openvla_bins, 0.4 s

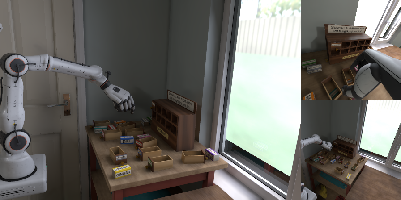R -154 64 1505, 12 81 57, 92 12 -37, 43, tips 21 22 176, 21 111 178, 9 62 105, -14 57 94, -30 55 84. Base. Camera 600, 3 -97 -25

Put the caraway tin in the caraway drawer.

98 136 104 121 113 126 80 128 128 128 128 128 128 128 128 128 128 128 128 128 128 128 128 128 128
